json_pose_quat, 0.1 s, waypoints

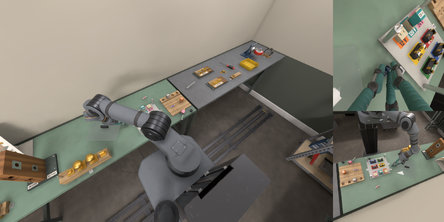R 586 134 26, 1 -55 -84, 1 -84 55, 17. Base. Camera -1 129 883, 47 -32 -82, -56 -83 0
{"arm": {"position": [0.586, 0.134, 0.026], "rotation": [0.286, 0.958, 0.008, 0.003], "gripper": 0.017}, "base": [0.000, 0.000, 0.000]}

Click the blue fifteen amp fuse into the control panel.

{"arm": {"position": [0.577, 0.119, 0.044], "rotation": [0.285, 0.959, 0.008, 0.005], "gripper": 0.000}}
